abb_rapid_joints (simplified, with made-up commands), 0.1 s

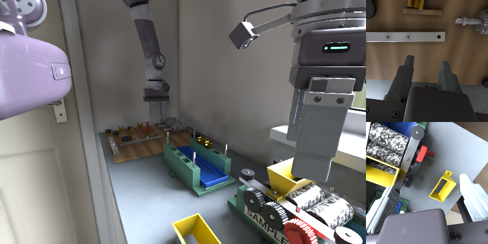R joints 19 25 24 105 1 25 35, 401 -303 212, 0 0 -100, -81 -58 0, 94. L joints 14 37 37 88 1 17 67, 421 274 105, -1 -1 -100, 99 -13 -1, 38. Torso joints 881. Base. Camera 177 -414 304, 45 85 -28, 88 -47 0
T_ROB_R: MoveAbsJ [18.7,24.9,24.2,105.4,0.7,25.5,34.9], v10, fine, tool0;
T_ROB_R: g_MoveTo 94.0;
T_ROB_L: MoveAbsJ [13.7,37.5,37.2,88.4,1.5,17.4,67.5], v10, fine, tool0;
T_ROB_L: g_MoveTo 38.3;
Set_torso [880.7];
Set_base [0.0,0.0,0.0];

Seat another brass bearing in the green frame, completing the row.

T_ROB_R: MoveAbsJ [18.7,24.9,24.2,105.4,0.5,25.5,35.1], v10, fine, tool0;
T_ROB_L: MoveAbsJ [21.2,39.1,37.1,87.1,-0.5,17.2,60.4], v300, fine, tool0;
Set_base [0.1,0.1,0.0];
